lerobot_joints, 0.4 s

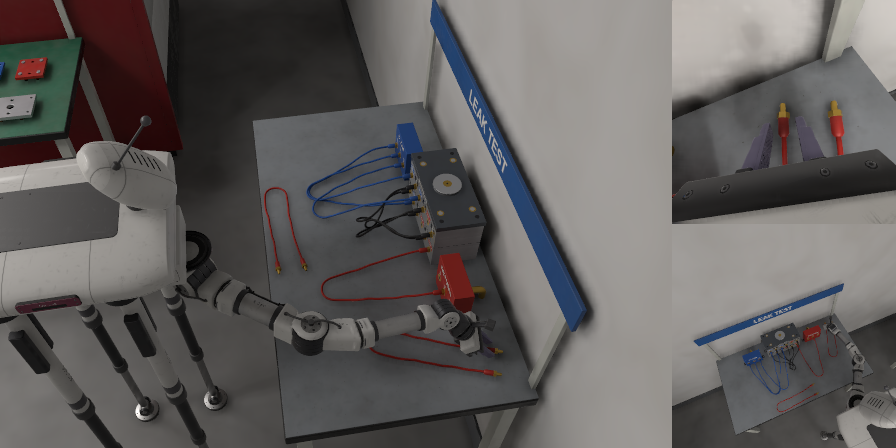R joints 43 87 -94 51 -107 48 26, 1026 -235 26, 63 -13 -77, -20 -98 1, 32. Torso joints 635. Base. Camera 479 -1034 1621, 9 64 -76, 99 -17 -2
{"j1.pos": 43.2, "j2.pos": 86.5, "j3.pos": -94.1, "j4.pos": 51.0, "j5.pos": -107.1, "j6.pos": 47.6, "j7.pos": 26.3, "grip.pos": 29, "t1.pos": 635.0, "forward.pos": 0.0, "left.pos": 0.0, "turn_left.pos": 0.0}

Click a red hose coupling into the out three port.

{"j1.pos": 42.1, "j2.pos": 85.3, "j3.pos": -94.3, "j4.pos": 48.7, "j5.pos": -107.3, "j6.pos": 46.2, "j7.pos": 25.4, "grip.pos": 29, "t1.pos": 634.9, "forward.pos": 0.0, "left.pos": 0.1, "turn_left.pos": 0.0}
